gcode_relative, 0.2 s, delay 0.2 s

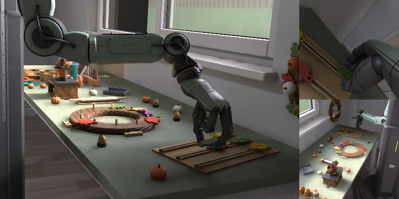R 490 327 70, 0 0 -100, 100 -2 0, 35, tips 19 29 148, 31 83 150, 8 83 150, -13 51 68. Base. Camera 1035 -559 380, -64 74 -20, 75 66 5

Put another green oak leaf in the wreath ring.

G91 G1 X-27.6 Y-1.4 Z0.4 A-0.1 B-0.2 C13.4 S20.1
